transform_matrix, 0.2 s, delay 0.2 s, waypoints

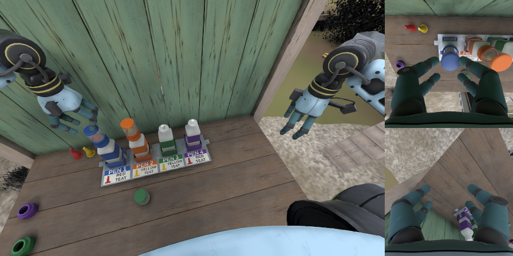R 345 -411 240, 0 1 -100, -73 68 0, 67, tips 19 -42 131, 19 42 131, -19 42 131, -19 -42 131. L 483 241 263, 0 0 -100, 1 -100 0, 34, tips 19 25 130, 19 -25 130, -19 -25 130, -19 26 130. Base. Camera 126 -19 614, 60 -15 -79, -24 -97 0
right matrix: -0.685 -0.729 0.002 0.345 -0.729 0.685 0.005 -0.411 -0.005 0.002 -1.000 0.240; gripper: 0.067; thumb: 0.019 -0.042 0.131; index: 0.019 0.042 0.131; middle: -0.019 0.042 0.131; ring: -0.019 -0.042 0.131
left matrix: 1.000 0.010 0.002 0.483 0.010 -1.000 0.001 0.241 0.002 -0.001 -1.000 0.263; gripper: 0.034; thumb: 0.019 0.025 0.130; index: 0.019 -0.025 0.130; middle: -0.019 -0.025 0.130; ring: -0.019 0.026 0.130
base: 0.000 0.000 0.000

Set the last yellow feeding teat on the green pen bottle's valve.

right matrix: -0.685 -0.729 0.003 0.344 -0.729 0.685 0.005 -0.410 -0.006 0.002 -1.000 0.240; gripper: 0.068
left matrix: 0.977 0.209 0.033 0.472 0.210 -0.978 -0.018 0.295 0.029 0.024 -0.999 0.268; gripper: 0.039; thumb: 0.018 0.027 0.131; index: 0.019 -0.028 0.131; middle: -0.019 -0.026 0.130; ring: -0.019 0.027 0.131
base: -0.001 0.000 0.000
